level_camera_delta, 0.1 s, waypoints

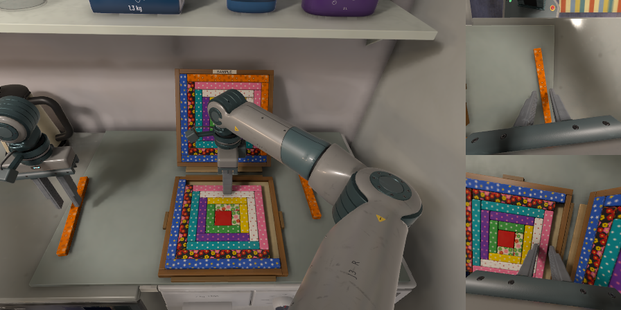R -1 597 492, 1 100 0, -2 0 100, 29. L -407 576 413, 0 100 0, -99 0 -16, 33. Base. Camera 1492, 2 70 72, 100 -2 0

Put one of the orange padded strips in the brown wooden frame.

R500490500500499500500 L501500500 B500501500
